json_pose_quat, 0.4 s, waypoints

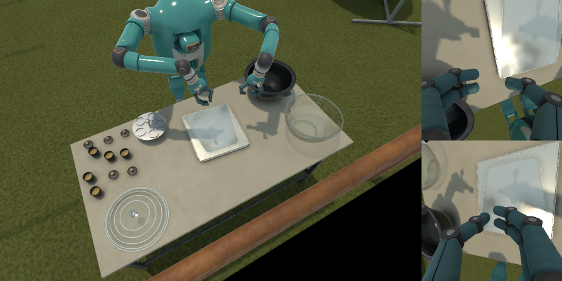R 545 -13 248, 27 41 -87, 6 -91 -41, 5, tips 0 -11 146, 12 10 147, -12 10 147. L 555 223 226, -4 -20 -98, -21 -96 20, 36, tips 0 28 130, 12 -25 130, -12 -25 130. Base. Camera 1325 -261 1185, -49 17 -85, 32 95 0
{"right": {"position": [0.545, -0.013, 0.248], "rotation": [0.212, -0.967, -0.003, -0.141], "gripper": 0.005, "thumb": [0.000, -0.011, 0.146], "index": [0.012, 0.010, 0.147], "middle": [-0.012, 0.010, 0.147]}, "left": {"position": [0.555, 0.223, 0.226], "rotation": [0.102, 0.989, -0.105, -0.010], "gripper": 0.036, "thumb": [0.000, 0.028, 0.130], "index": [0.012, -0.025, 0.130], "middle": [-0.012, -0.025, 0.130]}, "base": [0.000, 0.000, 0.000]}

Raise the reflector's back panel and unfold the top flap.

{"right": {"index": [0.012, 0.011, 0.147], "middle": [-0.012, 0.011, 0.147]}, "left": {"position": [0.554, 0.223, 0.225], "gripper": 0.037}, "base": [0.047, -0.065, 0.037]}
